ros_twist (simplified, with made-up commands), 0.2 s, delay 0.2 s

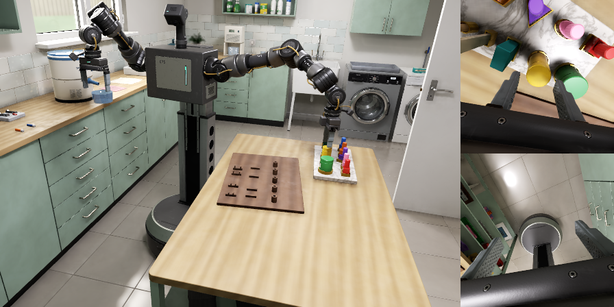R 586 -92 323, 0 0 -100, 0 -100 0, 110. L 233 841 127, 0 0 -100, 91 42 0, 52. Base. Camera 1685 992 665, -85 -35 -40, -40 92 3

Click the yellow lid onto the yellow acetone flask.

right_twist: {linear: {x: 0.000, y: 0.000, z: 0.000}, angular: {x: 0.00, y: 0.00, z: 0.00}}
right_gripper: {position: 0.110}
left_twist: {linear: {x: -0.037, y: -0.139, z: 0.167}, angular: {x: 0.01, y: -0.01, z: -0.01}}
left_gripper: {position: 0.099}
cmd_vel: {linear: {x: 0.000, y: 0.000}, angular: {z: 0.00}}
